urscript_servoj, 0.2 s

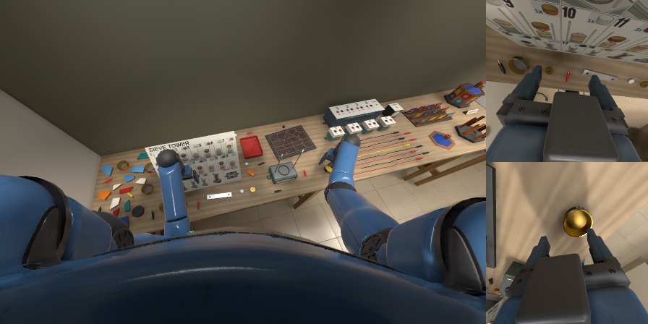R joints 28 32 53 0 -84 2, 553 -464 58, 0 0 -100, -49 -87 0, 75. L joints 14 -5 119 0 -113 0, 380 292 143, 0 0 -100, 25 -97 0, 94. Torso joints 815. Base. Camera 96 3 883, 48 2 -87, 5 -100 0
servoj([0.4836, 0.5517, 0.9179, -0.0021, -1.4678, 0.0342]) # right
rq_move(52) # right
servoj([0.2505, -0.0932, 2.0697, 0.0008, -1.9776, -0.0026]) # left
rq_move(0) # left
set_torso([0.815])
set_base([0.000, 0.000, 0.0000])

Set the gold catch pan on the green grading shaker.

servoj([0.4951, 0.5625, 0.8947, -0.0023, -1.4557, 0.0218]) # right
set_base([0.000, 0.000, 0.0001])
